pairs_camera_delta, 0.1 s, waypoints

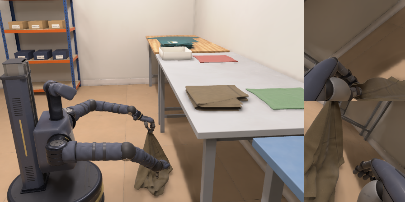R 57 471 1800, 0 78 63, 47 -55 69, 75, tips 15 2 124, 21 92 126, 4 92 125, -13 92 122, -27 92 108. L -5 228 2062, 22 91 34, -97 24 -2, 0, tips 16 -38 126, 18 -53 126, 5 -50 127, -13 -47 121, -28 -49 109. Base. Camera 1230, -1 -94 -33

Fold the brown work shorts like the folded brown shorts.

R: position x=-5 y=+7 z=-19 rotation rx=+0.0 ry=-1.6 rz=-0.6 little little_x=+0 little_y=+2 little_z=-1 | L: position x=+5 y=+7 z=-19 rotation rx=+0.0 ry=-1.6 rz=-0.5 thumb thumb_x=+3 thumb_y=-35 thumb_z=-17 index index_x=+2 index_y=+19 index_z=-8 middle middle_x=+0 middle_y=+11 middle_z=-6 | base forward=+7 left=+0 turn_left=+1.8
